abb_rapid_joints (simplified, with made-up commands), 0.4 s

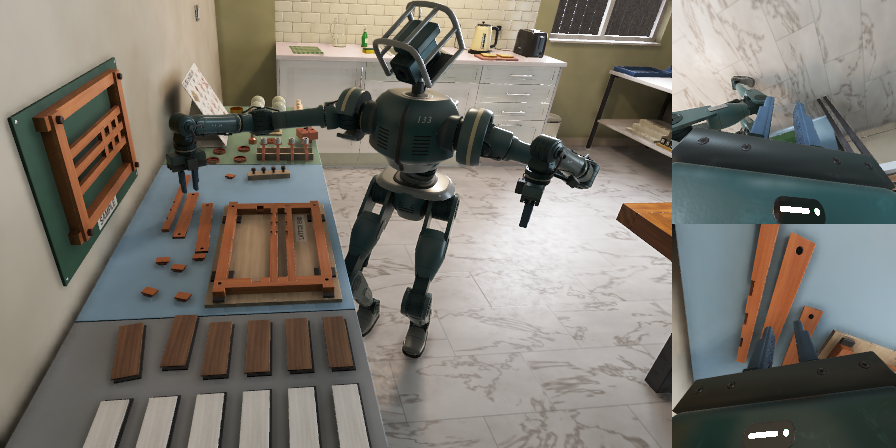R joints 74 60 -55 53 -110 101 102, 504 -569 78, 1 -1 -100, -92 40 -1, 28. L joints -39 74 63 131 95 -115 -64, 260 418 131, 0 0 -100, 100 -5 0, 28. Torso joints 253. Base. Camera 1453 401 712, -78 -37 -50, -45 89 5
T_ROB_R: MoveAbsJ [74.1,60.0,-55.2,52.7,-109.6,100.6,101.9], v10, fine, tool0;
T_ROB_R: g_MoveTo 27.7;
T_ROB_L: MoveAbsJ [-39.2,73.8,63.3,130.8,95.2,-115.3,-64.1], v10, fine, tool0;
T_ROB_L: g_MoveTo 27.7;
Set_torso [253.1];
Set_base [0.0,0.0,0.0];

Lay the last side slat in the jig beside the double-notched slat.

T_ROB_R: MoveAbsJ [77.1,58.3,-55.2,41.1,-112.9,99.4,109.3], v150, fine, tool0;
